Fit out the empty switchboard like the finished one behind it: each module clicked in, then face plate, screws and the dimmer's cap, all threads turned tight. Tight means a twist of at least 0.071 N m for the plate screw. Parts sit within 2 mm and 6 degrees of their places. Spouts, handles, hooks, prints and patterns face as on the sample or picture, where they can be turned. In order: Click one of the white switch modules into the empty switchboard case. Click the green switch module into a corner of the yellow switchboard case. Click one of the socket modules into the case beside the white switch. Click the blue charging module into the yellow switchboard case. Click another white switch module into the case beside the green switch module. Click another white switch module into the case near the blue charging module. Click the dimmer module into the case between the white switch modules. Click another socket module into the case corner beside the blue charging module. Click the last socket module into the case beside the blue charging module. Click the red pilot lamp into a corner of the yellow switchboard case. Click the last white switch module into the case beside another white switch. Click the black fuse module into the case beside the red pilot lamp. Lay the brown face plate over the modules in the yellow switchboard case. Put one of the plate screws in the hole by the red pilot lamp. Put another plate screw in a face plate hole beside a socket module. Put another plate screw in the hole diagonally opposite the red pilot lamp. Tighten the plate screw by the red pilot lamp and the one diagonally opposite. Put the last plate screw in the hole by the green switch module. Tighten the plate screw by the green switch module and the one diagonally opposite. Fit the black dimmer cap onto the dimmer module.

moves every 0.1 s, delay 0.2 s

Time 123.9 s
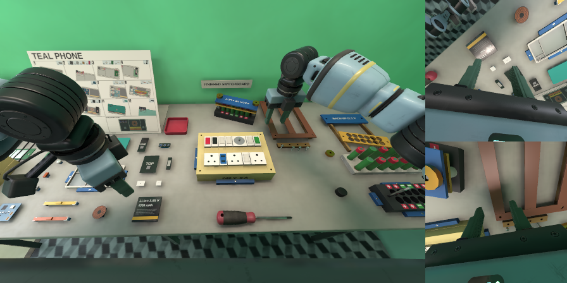C550 R562601358500600500600500501049e600549292 L449584288500600500431500573055e374532269 E500550

hold
hold
R499508501500500500489
R499515502
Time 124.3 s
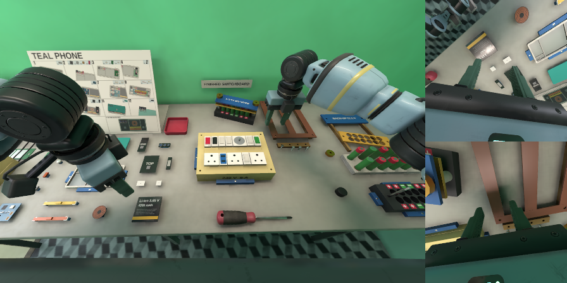C550 R562602358500600500600500500049e600550292 L449584288500600500431500573055e374532269 E500550

R500516502
R500512501
hold
hold
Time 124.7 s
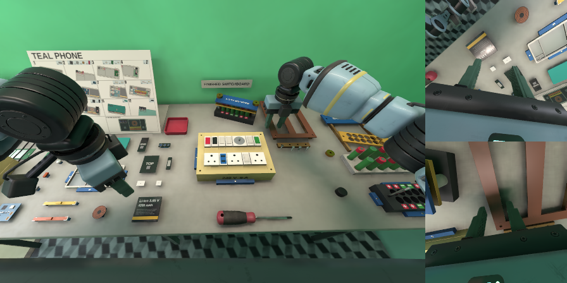C550 R562608359500600500600500500038e599552292 L449584288500600500431500573055e374532269 E500550

R500500500
hold
R500500500500500500462
R500500500
hold
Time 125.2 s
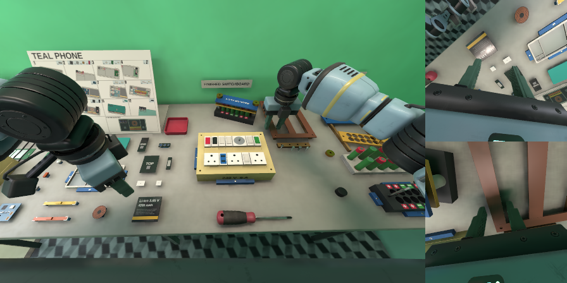C550 R562608359500600500600500500034e599553292 L449584288500600500431500573055e374532269 E500550

hold
R500498500
R500489500
R500476500
